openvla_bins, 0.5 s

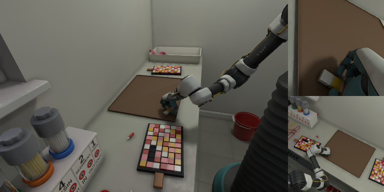R 133 83 820, 7 84 53, -61 -39 69, 17, tips 17 25 106, 17 69 107, 7 44 74, -10 40 66, -22 39 59. Base. Camera 526, -7 -84 -53

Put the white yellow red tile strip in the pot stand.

128 128 128 128 128 128 25 128 132 128 128 123 128 128 128 128 128 128 128 128 128 128 128 128 128
